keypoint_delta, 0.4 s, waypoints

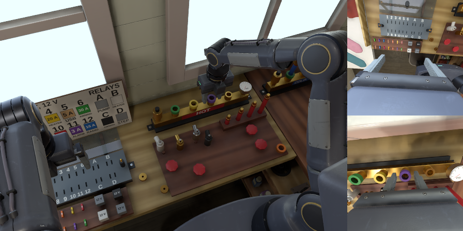R 144 815 584, 0 100 0, 94 0 35, 48. L -252 606 225, 0 100 0, 94 0 35, 110. Base. Camera 884, 1 85 53, 100 -1 0

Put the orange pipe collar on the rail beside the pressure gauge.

R515446489499499500499499500 L500500500500500500500500500 B500500500
